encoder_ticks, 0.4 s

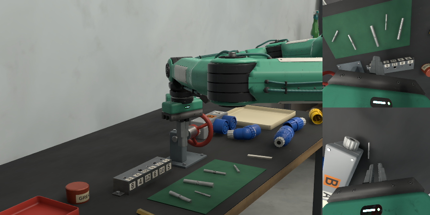R joints 58 73 -65 81 79 -83 92, 559 -619 36, 0 -4 -100, 100 8 0, 13. L joints 90 1 -95 79 -89 86 -157, 568 -123 121, 0 1 -100, 82 57 0, 0. Torso joints 582. Camera 610 1302 559, 1 -97 -23, -100 -1 -2
2706,2877,1310,2965,2951,1105,3091,13,3075,2054,967,2946,1037,3023,265,0,582

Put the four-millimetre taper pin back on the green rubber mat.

2704,2903,1283,2990,2972,1128,3257,13,3076,2054,967,2946,1037,3024,265,0,582
